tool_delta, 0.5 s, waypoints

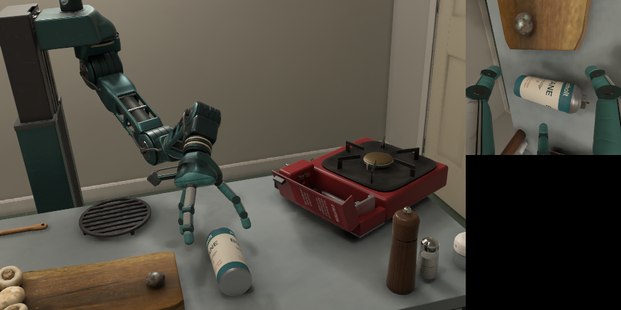R -95 590 898, 9 90 -42, 32 38 87, 148, tips 0 -84 153, 73 42 153, -73 42 153. Camera 1547, -3 43 90, 100 7 0

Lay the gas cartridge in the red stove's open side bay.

R500500500500500499465t500534507i475486505
